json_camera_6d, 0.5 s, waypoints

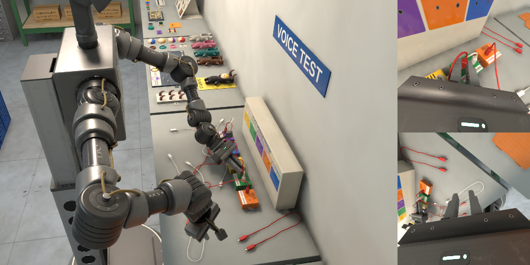R 30 304 1098, 20 58 79, -55 74 -40, 24. L 173 152 1490, 70 71 -10, -59 49 -65, 12. Base. Camera 1086, 0 -80 -60
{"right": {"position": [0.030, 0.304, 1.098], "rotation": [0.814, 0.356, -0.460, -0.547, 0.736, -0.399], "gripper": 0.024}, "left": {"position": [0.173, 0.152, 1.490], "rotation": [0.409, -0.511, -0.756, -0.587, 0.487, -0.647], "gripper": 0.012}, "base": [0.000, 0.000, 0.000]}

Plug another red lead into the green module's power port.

{"right": {"position": [0.030, 0.304, 1.098], "rotation": [0.814, 0.356, -0.460, -0.547, 0.736, -0.399], "gripper": 0.024}, "left": {"position": [0.170, 0.156, 1.493], "rotation": [0.410, -0.511, -0.756, -0.586, 0.488, -0.647], "gripper": 0.000}, "base": [0.000, 0.000, 0.000]}
